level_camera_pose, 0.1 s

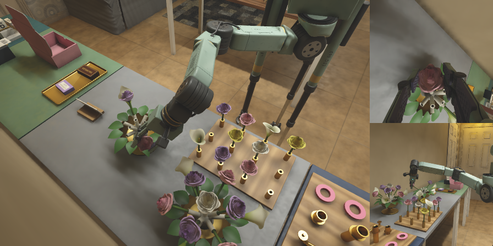R -139 555 357, -61 79 -2, -79 -60 14, 45. Base. Camera 737, -2 79 61, 100 3 0
R465639339439579498421440514045 B500500500

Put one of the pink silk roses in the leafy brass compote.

R464641342439579498421440514043
